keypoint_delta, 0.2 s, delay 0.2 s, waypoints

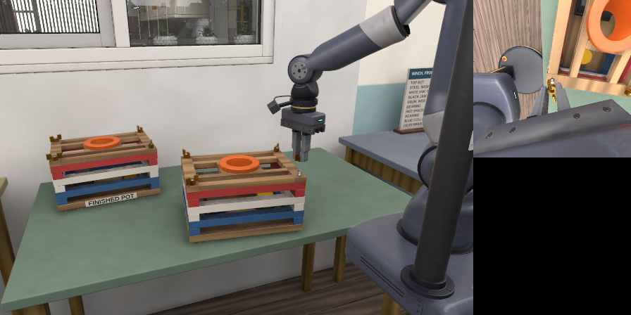R 168 324 903, 0 100 0, -61 0 79, 17. Base. Camera 549, 0 34 94, 100 0 0

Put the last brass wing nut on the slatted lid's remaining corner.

R500510500497500504503500496 B500500500
